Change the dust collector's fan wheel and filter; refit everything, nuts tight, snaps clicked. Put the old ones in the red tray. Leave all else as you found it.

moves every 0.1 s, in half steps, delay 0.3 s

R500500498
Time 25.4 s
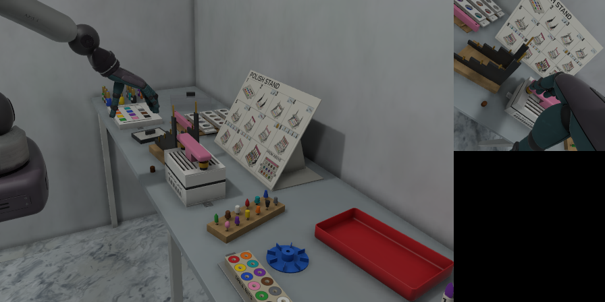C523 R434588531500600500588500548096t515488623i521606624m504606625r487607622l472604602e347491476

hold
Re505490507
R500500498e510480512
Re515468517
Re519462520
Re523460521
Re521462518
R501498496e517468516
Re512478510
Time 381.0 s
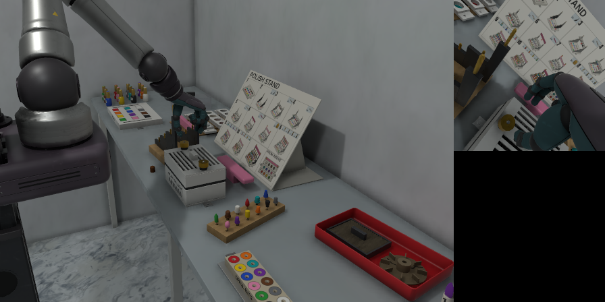C523 R476605538500600500582500558051t515514624i524580625m506580625r490540566l479539560e394489509

R618560490500518498500e588580562
R600572491500516498500e572592561
R565572492e547588552
R536564495e524578543
R515540497502504500500e507552528
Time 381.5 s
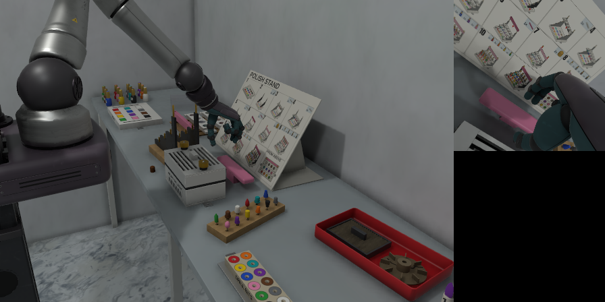C523 R501614536500600500589500546054t515512624i524581625m506581625r490540566l479539560e415498519

Re499528514
hold
hold
hold
hold
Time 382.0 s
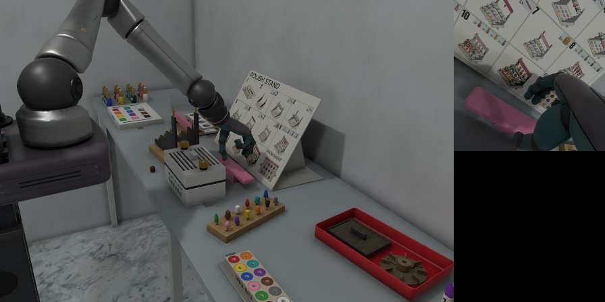C523 R508624536500600500591500543054t515512624i524581625m506581625r490540566l479539560e421511527

R496514497500498498500
R496532497
R496546497
R498546498500498500500
R498542498
R500534498
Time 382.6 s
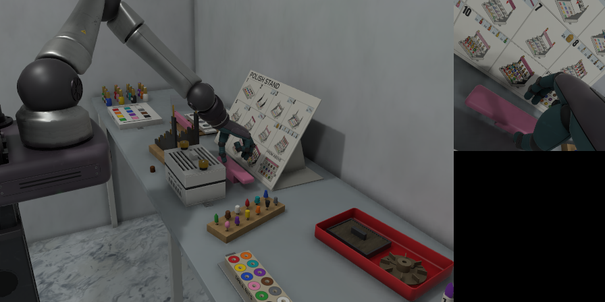C523 R507627536500600500590500543054t515512624i524581625m506581625r490540566l479539560e420514528

hold
R498510498
hold
Rt500506500i500495500m500495500
hold
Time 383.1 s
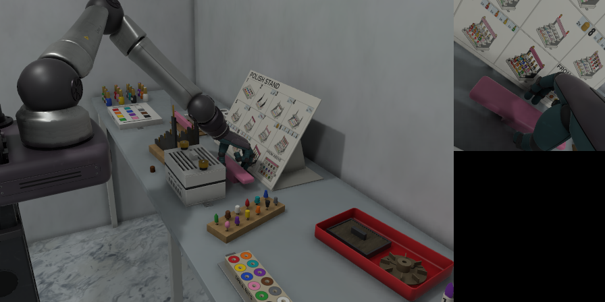C523 R508635536500600500590500544054t515512624i524581625m506581625r490540566l479539560e421523532

Ri500495500m500495500
Rt500504500i500496500m500495500
Rt500503500i500496500m500495500
Rt500503500i500496500m500495500
Rt500503500i500496500m500495500
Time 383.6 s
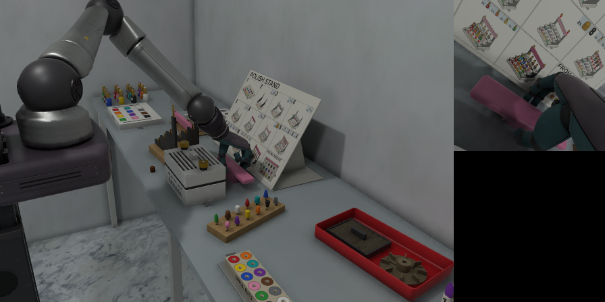C523 R507635536500600500590500544043t515518624i524576625m506576625r490540566l479539560e420523532

Rt500499500i500496500m500500499
Rt501506500i500498500m500497499
Rt502520496i499492499m500491497r500501498l500501498
Rt503534490i498486497m500484495r500500497l501500497
Rt503536487i498483495m500482493
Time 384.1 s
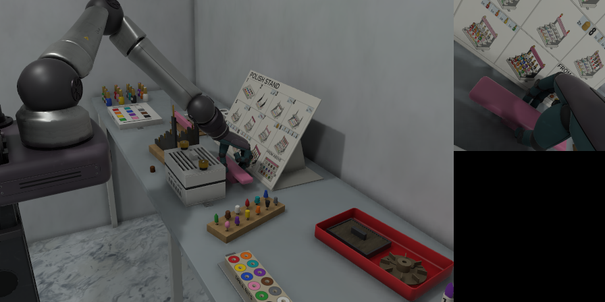C523 R507635536500600500590500544038t515518624i524571625m506572625r490540566l479539560e420523532

Rt503536487i498481495m499480493r500500497l501500497
Ri498481494r500500497
Rl500500498
Rt504536487r500500497l500500498
hold
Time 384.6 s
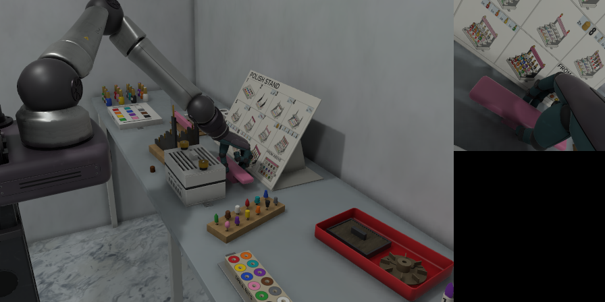C523 R507635536500600500590500544034t515522624i524571625m506571625r490540562l479539556e420523532

Ri498482495r500501497l500501498
hold
R500488498
R500470498r499501498l500501498
R500446498e500444480
R499426496e500422469
R491412492r500502499l500501499e493408460
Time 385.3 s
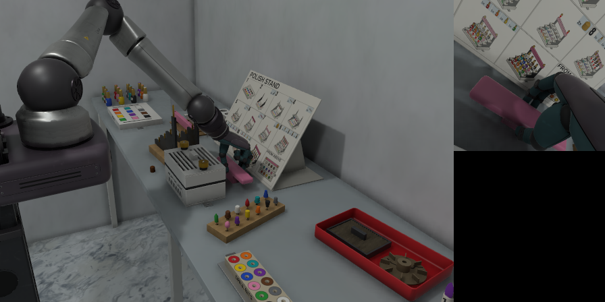C523 R507635536500600500590500544034t515522624i524570625m506570625r491541558l479540553e420523532

R480408488e487398451
R461406478e471394439
R437404468e453390428
R415404457e435388414
R400408448500502500500e425386400
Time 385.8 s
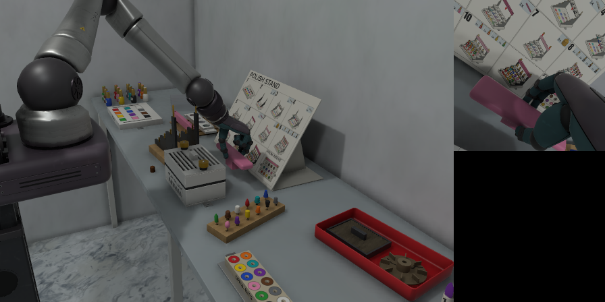C523 R506621535500600500590500544034t515522624i524570625m506570625r490543556l478542551e420508526

R392426445e422404399
R389450442e415430412
R404482449e420472450
R431514464e433514499
R463528481e454536526
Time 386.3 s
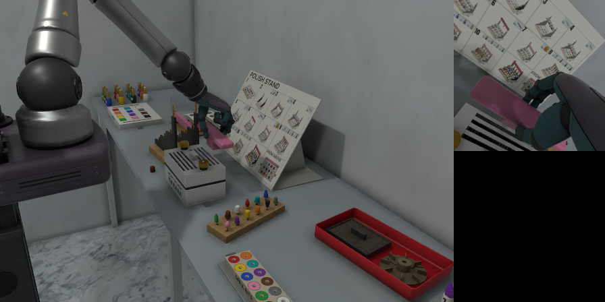C523 R490602528501600500590499543034t515522624i524570625m506570625r490543556l478542550e407486509

Re476530528
R497510495
Rt503537487
hold
hold
